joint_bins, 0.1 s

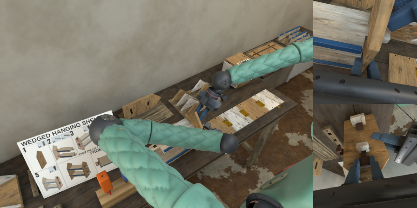R joints 93 58 -110 126 99 -43 -31, 597 -124 211, -2 58 -81, -100 -2 1, 24. L joints 81 12 -117 128 -159 103 123, 552 -101 127, 79 0 -62, 0 -100 0, 12. Torso joints 787. Base. Camera 97 416 1045, 59 -36 -72, -54 -84 -3

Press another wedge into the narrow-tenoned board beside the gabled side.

128 127 127 128 125 127 131 0 128 128 128 128 128 128 128 0 128 128 128 128
